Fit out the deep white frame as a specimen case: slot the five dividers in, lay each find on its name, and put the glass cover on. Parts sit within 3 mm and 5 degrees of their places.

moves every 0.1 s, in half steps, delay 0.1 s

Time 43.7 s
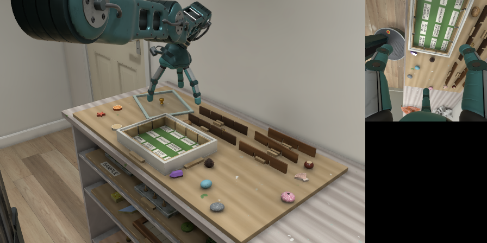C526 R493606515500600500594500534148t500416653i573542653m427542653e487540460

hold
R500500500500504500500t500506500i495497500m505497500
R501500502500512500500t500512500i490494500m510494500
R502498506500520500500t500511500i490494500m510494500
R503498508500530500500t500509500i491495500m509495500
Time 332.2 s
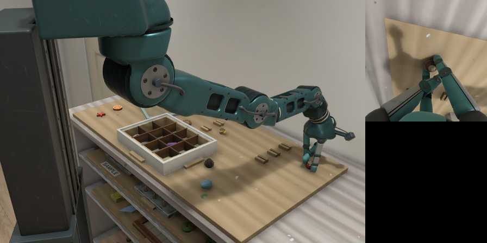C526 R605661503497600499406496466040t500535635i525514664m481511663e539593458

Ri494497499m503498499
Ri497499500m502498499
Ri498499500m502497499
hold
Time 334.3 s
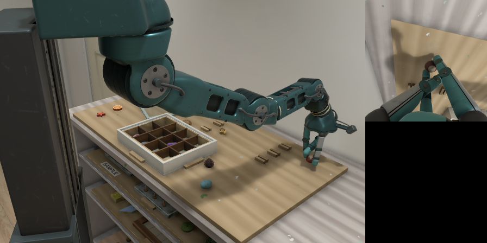C526 R605656503496600499406496466041t500535635i525514664m480511663e538594457

R500470500e500470500
R500458500e500460500
R499448498e500460500
R499450498e500460500
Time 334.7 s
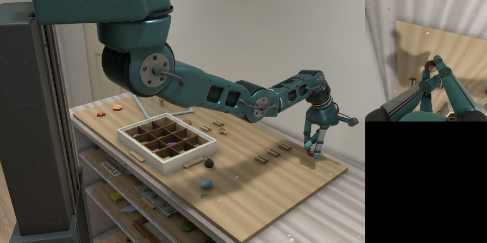C526 R605648503496600499406496466041t500535635i525514664m480511663e538589457

R499458498e500458500
R499460498e500456500
R500458500e501456502
R500460500e501458502
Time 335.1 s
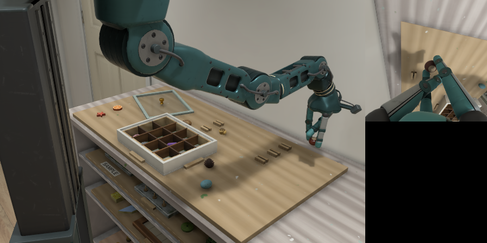C526 R605638503496600499406496466041t500535635i525514664m480511663e538579457

R500460500e500458500
R500460500e500458500
R500466500e500458500
R500480500e501468502
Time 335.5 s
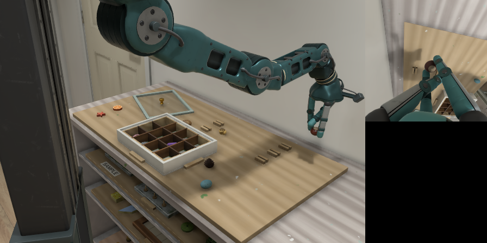C526 R605629503497600499406496466041t500535635i525514664m480511663e538570457

hold
hold
hold
hold
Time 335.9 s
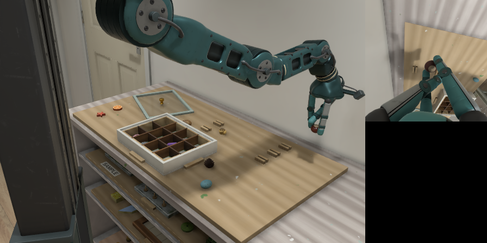C526 R605628503496600499406496466041t500535635i525514664m480511663e538566457

hold
R498498501 B498500497
B493500491
B485500480
R498498497 B477501469
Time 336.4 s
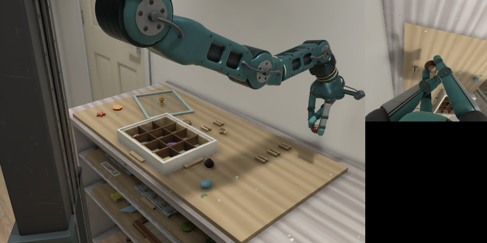C526 R605628502496600499406496467041t500535635i525514664m480511663e537566457

B469501458
R497494495 B461502450
B455502442
R496496498 B450503435
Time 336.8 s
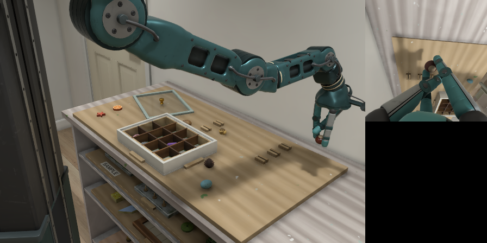C526 R602628482496600499402496478041t500535635i525514664m480511663e530566446

R497498499 B446504430
B442504425
B440504424
B439505423
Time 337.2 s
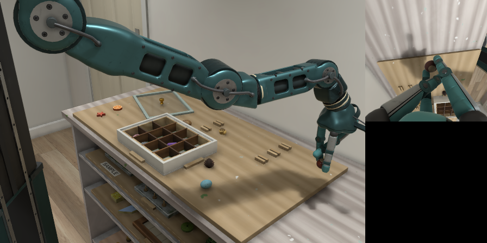C526 R591628448496600500400496500041t500535635i525514664m480511663e512566428

B440505423
B442504426
B444504430
B448504433
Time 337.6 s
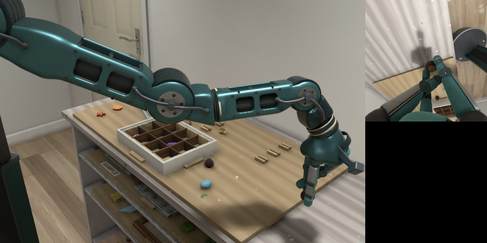C526 R570627415497600501403496523041t500535635i525514664m480511663e489566414

B452503439
B458503448
R504502502498500501500 B465502456
B472502466
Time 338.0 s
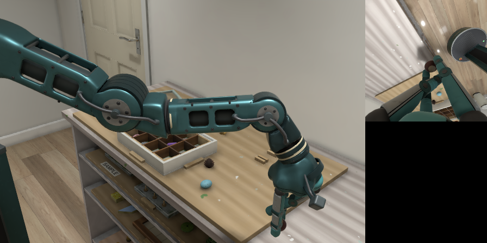C526 R547627392497600502409497541041t500535635i525514664m480511663e468567406

R506502501 B480501477
R504502499 B489501487
R504502502 B495501496
B493501507
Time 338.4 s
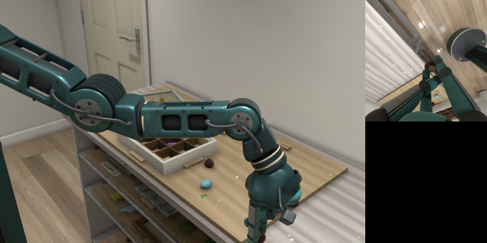C526 R537627385497600501413497548041t500535635i525514664m480511663e459566405

B483501522
R498498504 B472500539
B462499555
R493490514 B455498567
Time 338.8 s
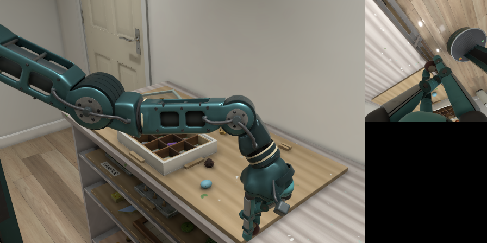C526 R535629397496600502410495544041t500535635i525514664m480511663e455566414

B450497574
B447496578
B447496577
R499500496 B448496574
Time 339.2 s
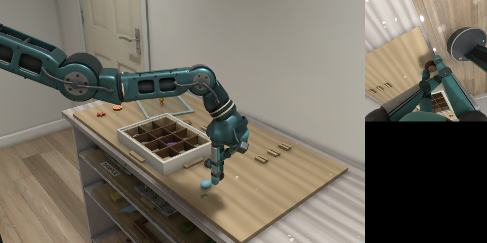C526 R520627446496600500403496525041t500535635i525514664m480511663e440566445

B453496567
B459497558
R502500496 B468498544
Ri498499500 B478498531
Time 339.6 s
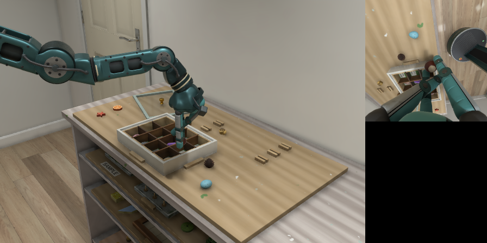C526 R497627488497600499400497505041t500535635i525514664m480511663e419566471

R509504492 B489499516
R509506492m502499500
hold
hold
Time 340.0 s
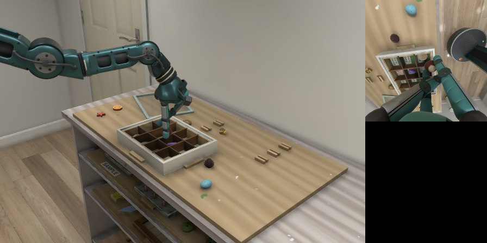C526 R489627499497600499400497499041t500535635i524514664m480512663e412566478

R498498501
hold
hold
hold
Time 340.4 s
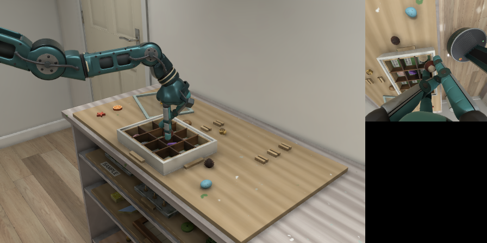C526 R490627498496600499400496499041t500535635i524514664m479512663e412566477

hold
B501500501
B505500506
B512500517
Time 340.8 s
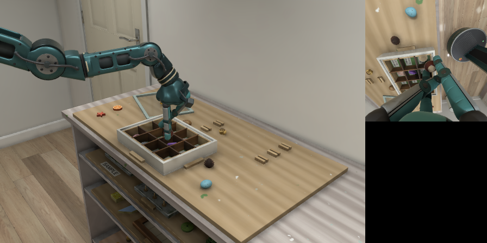C526 R490628497496600500400496499041t500535635i524514664m480512663e412566477

B521501529
R504504502 B529501541
B536502549
R507504503 B543502558
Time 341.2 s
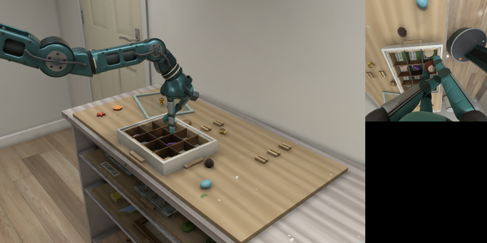C526 R494627509497600499400497492041t500535635i524514664m480512663e419566483

B549503564
R499500503 B553504570
B556504575
B558504577
